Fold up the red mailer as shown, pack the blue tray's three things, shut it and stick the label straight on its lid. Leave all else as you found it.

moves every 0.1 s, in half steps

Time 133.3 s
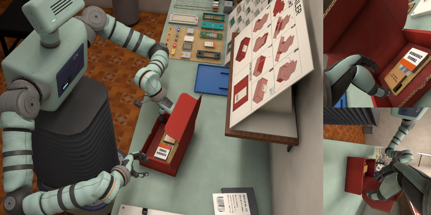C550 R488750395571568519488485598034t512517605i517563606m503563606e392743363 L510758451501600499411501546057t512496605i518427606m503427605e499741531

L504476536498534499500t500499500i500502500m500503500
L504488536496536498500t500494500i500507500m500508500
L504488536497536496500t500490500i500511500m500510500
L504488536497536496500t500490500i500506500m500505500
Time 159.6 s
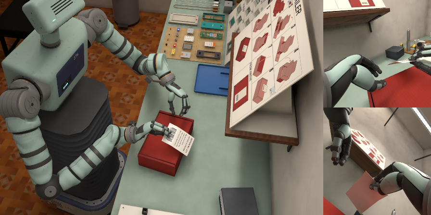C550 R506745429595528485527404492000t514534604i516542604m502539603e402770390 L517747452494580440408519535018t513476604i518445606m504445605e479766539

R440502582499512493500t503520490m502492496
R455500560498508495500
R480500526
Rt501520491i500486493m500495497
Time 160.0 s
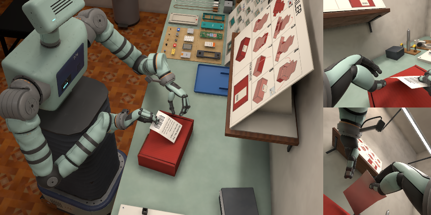C550 R497746441595524478523403492000t516534604i516543604m504539604e398778403 L517747452494580440408519535018t513476604i518445606m504445605e479766539

hold
hold
Ri499485492
Rt500520491m501493496
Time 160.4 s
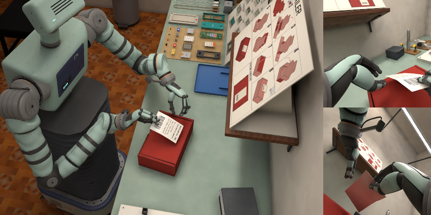C550 R497746441595524479523403492000t515534604i518542604m503539604e398777403 L517747452494580440408519535018t513476604i518445606m504445605e479766539

R497496501 L497496501
hold
hold
R500508500485496499500
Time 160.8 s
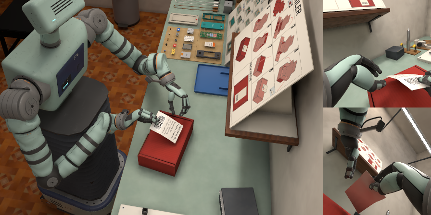C550 R497746441595524479523403492000t515534604i517542604m503539604e398777403 L517747452494580440408519535018t513476604i518445606m504445605e479766539

R503516499469492500500
R505520496464492500500
R505522496466492500500
R501524498477494502500t499520491
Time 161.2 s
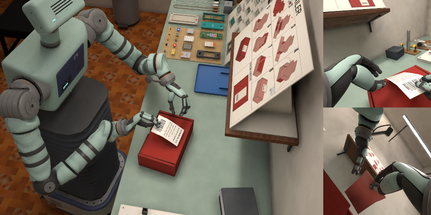C550 R498750440596519479522404517000t515534604i517542604m503539604e398773394 L517747452494580440408519535018t513476604i518445606m504445605e479766539

R498528499490496506500
R497524501502498519500
R497516501511500531500 L495500497
R497512501514500534500 L489514474
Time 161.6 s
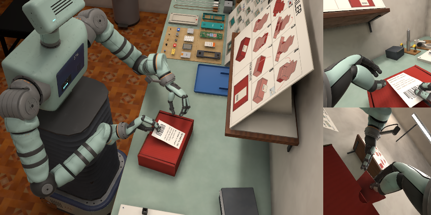C550 R498756440593531480535408518000t515534604i517542604m503539604e396773393 L517747452494580440408519535018t513476604i518445606m504445605e479766539

R499510502514500534500 L483530451
R500508500514500534500 L480538443498500499500
R500506500512500533500 L479540444
R499502502507500522500t498520491 L482540457
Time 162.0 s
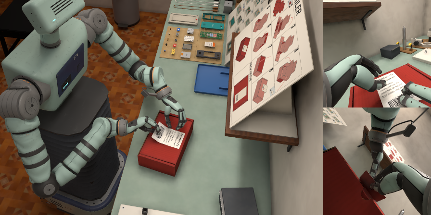C550 R498760440582555485557418509000t514534604i517542604m503539604e400771391 L513756440494579440408520535018t513476604i518445606m504445605e474769532

R497500501 L487538473
L492530489
L496520498
Lt499501501
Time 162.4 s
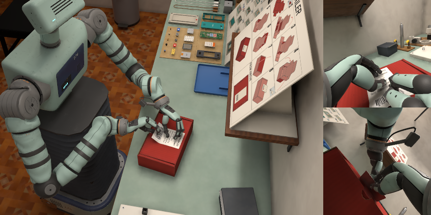C550 R498760440580558485560420508000t514534604i517542604m503539604e400771391 L511762436494579439409520535017t514474604i518445606m504444605e471770532

L500508500t498502501
Lt497503501m499502501
hold
Rt498515493i500488494m501495496 Lt496504501
Rt499505498i500496498m501498499 Lt496505501
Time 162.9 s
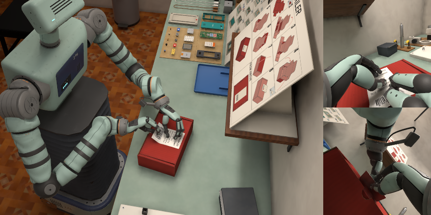C550 R498760440580558486560420508000t514534604i516542604m502539604e400771391 L511762436494579439409521535017t515474604i518445606m504445605e472770532

Rt500499500i500501500m500501500 Lt495505501
Rt500499500m500501500
Rt500498500i501502500m500502500 Lt494506501
Rt500498500i501503500m500503500
